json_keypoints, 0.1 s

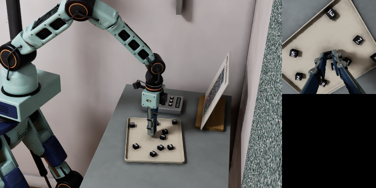R 515 170 43, 0 1 -100, -4 100 1, 18. Base. Camera 1106 -1253 1067, -36 79 -49, 90 43 3
{"arm": {"points": [514.3, 168.9, 162.7, 515.3, 151.2, 42.5, 513.7, 189.0, 42.9]}, "base": [0.0, 0.0, 0.000]}

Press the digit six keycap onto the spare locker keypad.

{"arm": {"points": [511.3, 181.6, 188.7, 513.2, 171.8, 68.7, 510.3, 191.9, 68.7]}}
